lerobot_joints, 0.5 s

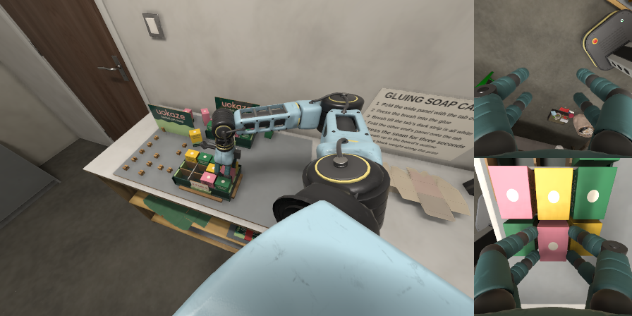R joints 63 75 -75 124 -102 84 -68, 383 -286 114, 0 0 -100, 45 -89 0, 34, tips 19 -25 131, 19 26 131, -19 25 131, -19 -25 131. L joints 96 85 -87 112 -86 98 -103, 403 390 239, 0 -1 -100, -65 -76 1, 58, tips 18 37 131, 19 -37 131, -19 -37 131, -19 37 131. Torso joints 719. Base. Head -46 50. Camera 107 -55 614, 44 -46 -77, -72 -70 0
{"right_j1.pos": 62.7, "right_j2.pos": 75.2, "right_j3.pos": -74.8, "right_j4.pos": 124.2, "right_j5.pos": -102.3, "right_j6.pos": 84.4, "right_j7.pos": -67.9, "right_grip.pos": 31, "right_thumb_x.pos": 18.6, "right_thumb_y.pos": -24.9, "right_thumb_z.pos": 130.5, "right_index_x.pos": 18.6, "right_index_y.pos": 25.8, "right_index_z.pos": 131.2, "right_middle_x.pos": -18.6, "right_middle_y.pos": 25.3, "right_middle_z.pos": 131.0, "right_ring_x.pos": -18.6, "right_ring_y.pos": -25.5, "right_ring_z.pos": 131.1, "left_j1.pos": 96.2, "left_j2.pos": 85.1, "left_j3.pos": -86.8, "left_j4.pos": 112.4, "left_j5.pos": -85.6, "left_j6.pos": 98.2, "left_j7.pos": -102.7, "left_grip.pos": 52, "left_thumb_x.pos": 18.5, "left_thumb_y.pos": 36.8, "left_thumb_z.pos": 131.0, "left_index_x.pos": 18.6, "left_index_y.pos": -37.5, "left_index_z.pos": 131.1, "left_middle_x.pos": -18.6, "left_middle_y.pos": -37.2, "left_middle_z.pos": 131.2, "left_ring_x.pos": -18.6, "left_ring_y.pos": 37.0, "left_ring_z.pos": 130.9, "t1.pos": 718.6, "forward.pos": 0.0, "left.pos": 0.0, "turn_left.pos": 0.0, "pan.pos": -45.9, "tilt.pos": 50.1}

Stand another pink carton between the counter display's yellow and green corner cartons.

{"right_j1.pos": 62.8, "right_j2.pos": 75.2, "right_j3.pos": -74.7, "right_j4.pos": 124.3, "right_j5.pos": -102.2, "right_j6.pos": 84.5, "right_j7.pos": -67.9, "right_grip.pos": 55, "right_thumb_x.pos": 18.6, "right_thumb_y.pos": -37.3, "right_thumb_z.pos": 131.1, "right_index_x.pos": 18.6, "right_index_y.pos": 38.6, "right_index_z.pos": 131.3, "right_middle_x.pos": -18.6, "right_middle_y.pos": 38.3, "right_middle_z.pos": 131.2, "right_ring_x.pos": -18.6, "right_ring_y.pos": -38.9, "right_ring_z.pos": 131.1, "left_j1.pos": 96.2, "left_j2.pos": 85.0, "left_j3.pos": -86.8, "left_j4.pos": 112.4, "left_j5.pos": -85.6, "left_j6.pos": 98.2, "left_j7.pos": -102.7, "left_grip.pos": 52, "left_thumb_x.pos": 18.5, "left_thumb_y.pos": 37.0, "left_thumb_z.pos": 131.0, "left_index_x.pos": 18.6, "left_index_y.pos": -37.7, "left_index_z.pos": 131.1, "left_middle_x.pos": -18.6, "left_middle_y.pos": -37.7, "left_middle_z.pos": 131.2, "left_ring_x.pos": -18.6, "left_ring_y.pos": 37.1, "left_ring_z.pos": 131.0, "t1.pos": 718.6, "forward.pos": -0.1, "left.pos": -0.2, "turn_left.pos": 0.0, "pan.pos": -45.8, "tilt.pos": 50.1}
